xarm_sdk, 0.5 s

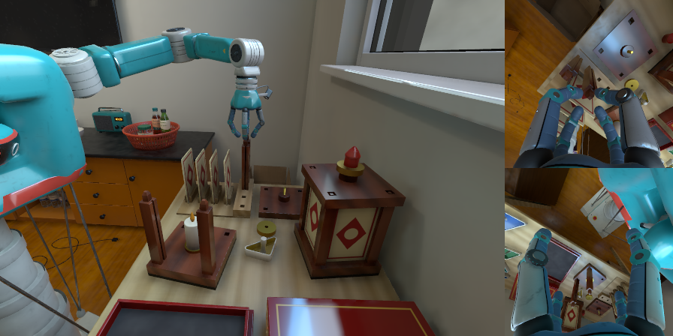R 245 -66 343, 0 0 -100, -9 100 0, 126, tips 0 -73 123, 72 0 123, 0 72 123, -72 0 123. L 441 456 214, 0 0 -100, 96 29 0, 28, tips 0 21 123, 21 0 123, 0 -21 123, -21 0 123. Base. Camera 685 -179 427, -30 85 -43, 94 34 2
right.set_servo_cartesian([244.9, -66.1, 342.6, -180.0, -0.2, -174.7])
right.set_gripper_position(850)
right.move_thumb(0.0, -72.6, 123.2)
right.move_index(72.4, 0.0, 123.3)
right.move_middle(0.0, 72.4, 123.3)
right.move_ring(-72.4, 0.0, 123.3)
left.set_servo_cartesian([440.9, 455.6, 214.0, 180.0, 0.3, 106.7])
left.set_gripper_position(192)
left.move_thumb(0.0, 20.9, 123.2)
left.move_index(20.6, 0.0, 122.8)
left.move_middle(0.0, -20.9, 123.0)
left.move_ring(-20.8, 0.0, 123.0)
base.move(0.0, 0.0, 0.0)

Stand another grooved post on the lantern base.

right.set_servo_cartesian([245.2, -66.2, 342.5, -180.0, -0.2, -174.7])
left.set_servo_cartesian([440.4, 450.8, 173.4, 180.3, -0.2, 106.2])
left.set_gripper_position(193)
left.move_index(21.0, 0.0, 122.9)
left.move_middle(0.0, -21.1, 123.0)
left.move_ring(-21.0, 0.0, 122.9)
